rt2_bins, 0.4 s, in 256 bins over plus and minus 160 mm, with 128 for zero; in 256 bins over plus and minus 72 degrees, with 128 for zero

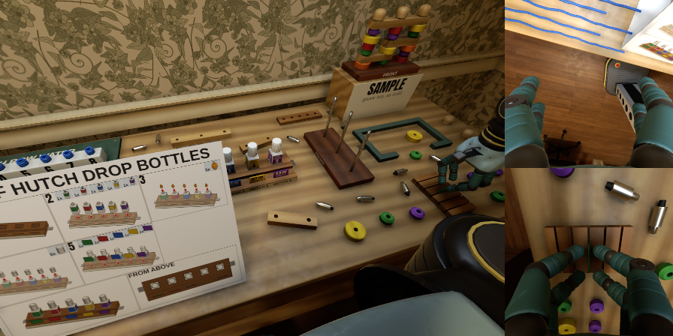R 178 -675 59, 0 0 -100, 98 -22 0, 10, tips 18 -13 131, 19 13 131, -19 13 131, -19 -13 131. L 328 403 242, 0 0 -100, 0 -100 0, 112, tips 19 66 131, 19 -66 131, -19 -66 131, -19 66 131. Base. Head -30 48. Camera 119 -41 519, 58 -34 -74, -51 -86 0

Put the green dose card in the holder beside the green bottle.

0 128 127 120 128 128 128 255 128 133 128 128 125 128 128 124 128 128 131 128 128 128 128 128 128 128 0 128 128 128 128 128 128 128 128 128 128 128 128 128 128 128 128 128
